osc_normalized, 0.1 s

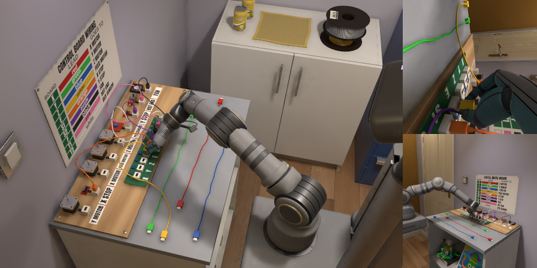R 554 -214 903, 64 9 -76, 7 98 18, 1, tips 7 33 103, 12 56 106, 6 37 53. Base. Camera 161 612 1960, 16 -66 -74, -97 -24 0

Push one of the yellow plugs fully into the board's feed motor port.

[-0.002, -0.006, -0.007, 0.044, -0.006, -0.029, 1.00, 0.003, 0.020, -0.012, 0.005, -0.022, -0.015, 0.000, 0.000, 0.000, 0.000, 0.000, 0.000]
